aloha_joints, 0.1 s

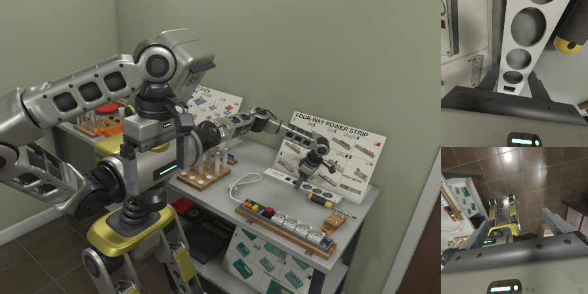R joints 164 40 -115 97 -33 111 -125, 282 -192 471, 0 0 -100, 0 -100 0, 110. L joints 43 88 -64 62 92 -84 -27, 253 664 23, -26 0 -97, -1 -100 0, 60. Torso joints 378. Base. Camera 673 -543 793, -52 72 -45, 79 61 5
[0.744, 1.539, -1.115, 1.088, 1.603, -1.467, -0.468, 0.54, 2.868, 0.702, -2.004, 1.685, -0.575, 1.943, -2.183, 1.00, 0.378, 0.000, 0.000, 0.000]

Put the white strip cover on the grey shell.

[0.748, 1.544, -1.111, 1.093, 1.602, -1.475, -0.468, 0.45, 2.868, 0.702, -2.004, 1.686, -0.575, 1.943, -2.183, 1.00, 0.378, 0.000, 0.000, 0.000]
